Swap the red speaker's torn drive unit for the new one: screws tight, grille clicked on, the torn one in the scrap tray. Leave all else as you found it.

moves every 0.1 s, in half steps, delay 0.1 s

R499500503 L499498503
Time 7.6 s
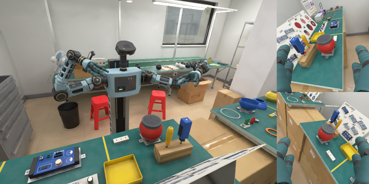C527 R445569453586540467481466408112t519434631i519566631m481566631r481434631e363615465 L585581460428528437443528577112t519566631i519434631m481434631r481566631e593617541

R499496503 L499496503
R499490503e500492500 L499490503e499492498
R498480501e500482500 L498480501e500482500
R498470501e502474499 L497470502e500470500
R498462501e502462499 L499460503e500460500
R497450504e500452500 L499450503e499452498
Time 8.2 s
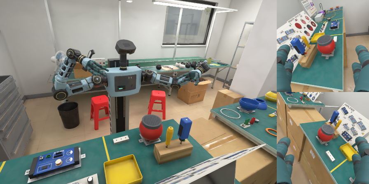C527 R445567452586540467481466408112t519434631i519566631m481566631r481434631e363612465 L585578460428528437443528577112t519566631i519434631m481434631r481566631e593615541

R497442504e497442502 L499442503e500444496
R499436503e494434506 L498434501e501440493
R499440503e496438505 L497440502e500444496
R499442503e497442502 L497442504e500446496
R498448501e500450500 L499448503e500450500
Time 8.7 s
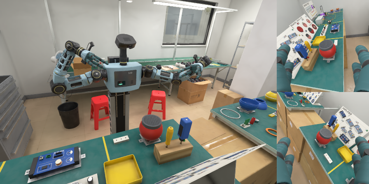C527 R445555453586540467481466408112t519434631i519566631m481566631r481434631e362600466 L585566460428528437443528577112t519566631i519434631m481434631r481566631e593603540

R498452501e502454499 L499450503e500452500
R499450503e500452500 L499450503e499452498
R499448503e500448500 L498448501e499448498
R497444504e500446500 L498444501e499446498
R497446504e502448499 L499446503e500446500
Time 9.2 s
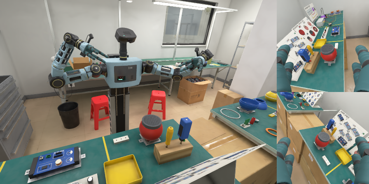C527 R445543453586540467481466408112t519434631i519566631m481566631r481434631e362589466 L585555460428528437443528577112t519566631i519434631m481434631r481566631e593592540

R497446504e502448499 L499444503e500446500
R499448503e502450499 L499448503e500448500
R498446501e500448500 L499446503e500446500
R498444501e500446500 L497444504e500446500
R499444503e498444501 L497442504e499444498
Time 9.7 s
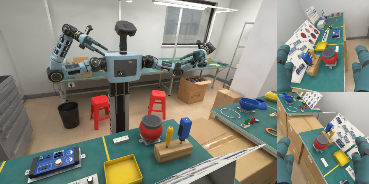C527 R445532453586540467481466408112t519434631i519566631m481566631r481434631e363577466 L585543460428528437443528577112t519566631i519434631m481434631r481566631e593580540

R499444503e500444500 L497442502e499444498
R499442503e500442500 L498442501e499442498
R499444503e502444499 L498444501e500444500
R499444503e500444500 L499444503e500444500
R497444504e500446500 L499444503e499446498
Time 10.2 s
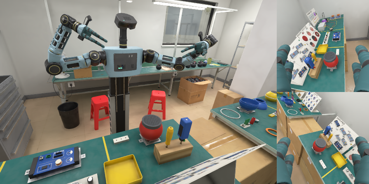C527 R445519453586540467481466408112t519434631i519566631m481566631r481434631e362565466 L585531460428528437443528577112t519566631i519434631m481434631r481566631e593568540

R497442502e500444500 L499442503e499444498
R497442502e500444500 L497442504e499444498
R498444501e500446500 L497444504e500444500
R499448503e502450499 L497446504e501446502
R499454503e504456495 L499452503e499450503
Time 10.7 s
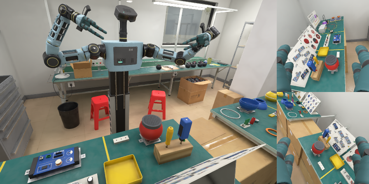C527 R445507452586540467481466408112t519434631i519566631m481566631r481434631e362553466 L585519460428528437443528577112t519566631i519434631m481434631r481566631e593556541

R499462503e506466494 L499462503e499458503
R499472503e504474495 L499472503e499470503
R499484503 L498484501e500482500
hold
hold
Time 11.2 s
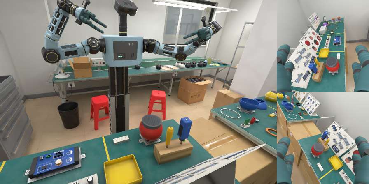C527 R445500453586540467481466408112t519434631i519566631m481566631r481434631e364546465 L585512460428528437443528577112t519566631i519434631m481434631r481566631e593548541

hold
hold
B503498503
B513495510
B525490519
B535485527
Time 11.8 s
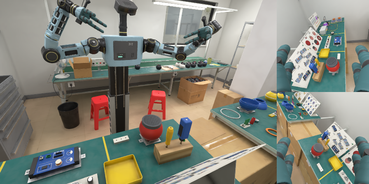C527 R446499452586540468482466408112t519434631i519566631m481566631r481434631e364545461 L586511461429528436442528576112t519566631i519434631m481434631r481566631e593547540

B543482533
B548481537
B549481537
B546482535
L499496514 B539484530
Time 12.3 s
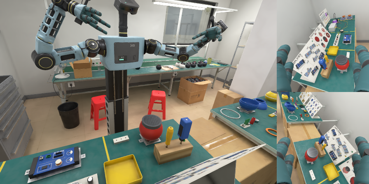C527 R460500422589540479493466406112t519434631i519566631m481566631r481434631e377545425 L597511448437528428433528569112t519566631i519434631m481434631r481566631e594547531

B529488523
B517493514
hold
hold
hold
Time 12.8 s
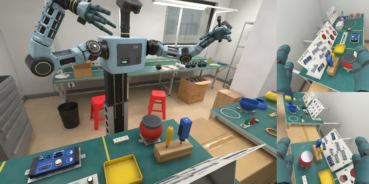C527 R469500408591540486500466406112t519434631i519566631m481566631r481434631e387545405 L605511444442528423428528564112t519566631i519434631m481434631r481566631e596547527

hold
hold
hold
hold
hold
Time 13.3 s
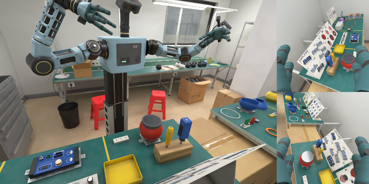C527 R469500409591540486500466406112t519434631i519566631m481566631r481434631e387545405 L605511445442528423428528564112t519566631i519434631m481434631r481566631e596547527

hold
hold
hold
hold
hold
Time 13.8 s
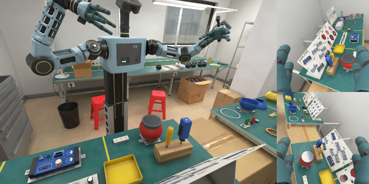C527 R469499410591540486500466406112t519434631i519566631m481566631r481434631e387545405 L605511446442528423428528564112t519566631i519434631m481434631r481566631e596547527

L497500499501500502500
L495500496503498505500
L493504488505494513500
L488508475510492522500
L485514460516488532500
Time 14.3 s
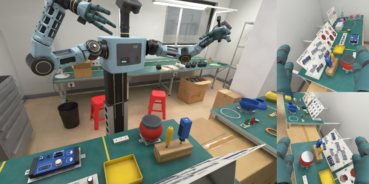C527 R469500410591540486500466406112t519434631i519566631m481566631r481434631e387545405 L604511444442527423427524564112t519566631i519434631m481434631r481566631e596548527

L481518449520486544500
L477524439525482553500
L473528431529482564500
L466534423532480574500
L460538417535478583500
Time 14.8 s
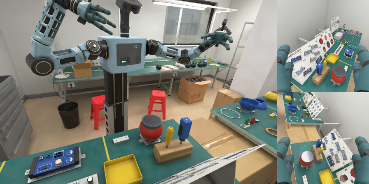C527 R469500409591540486500466406112t519434631i519566631m481566631r481434631e387545405 L601516433443520421418489556112t519566631i519434631m481434631r481566631e595551524

L454544414541478594500
L448550412544480604500
L443556410547482613500
L437562412548482622500
L430566416551484632500
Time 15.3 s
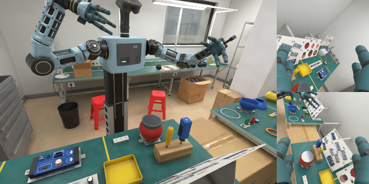C527 R469500410591540486500466406112t519434631i519566631m481566631r481434631e387545405 L591525413446505416445423531112t519566631i519434631m481434631r481566631e592559520

L425570423551488641500
L421572432553492647500e471554489
L417576439552494654500e466556489
L416578448550498660500e462558489
L415580458549500665500e459558493
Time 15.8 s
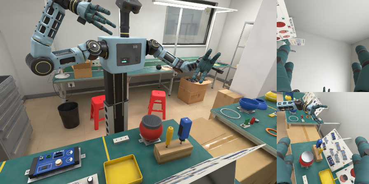C527 R469500410591540486500466406112t519434631i519566631m481566631r481434631e387545405 L576540395458487410542410493112t519566631i519434631m481434631r481566631e587570517

L414582470545502670500e457556497
L415582483541502672500
L416582494538504674500e453552501
L419582506533502674500e451552502
L422578516526500673500e449548503
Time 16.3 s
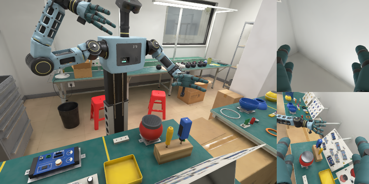C527 R469500409591540486500466406112t519434631i519566631m481566631r481434631e387545405 L558557388482478404596518478112t519566631i519434631m481434631r481566631e578582516

L425576526521498669500e450544505
L427574534517494665500e448542506
L429572542512490661500e449538508
L433570549510486653500e450534509
L436566554507482643500e451530511
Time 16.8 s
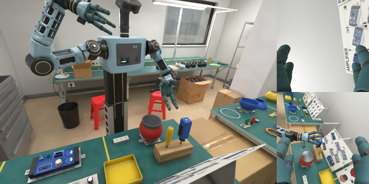C527 R469500409591540486500466406112t519434631i519566631m481566631r481434631e387545405 L543574393509487401509599488112t519566631i519434631m481434631r481566631e567592518

L441560558505480635500e453528510
L445554558503476624500e456524511
L450548558502474614500e457522510
L453544556501474600500e461518508
L460538555501474589500e465516508
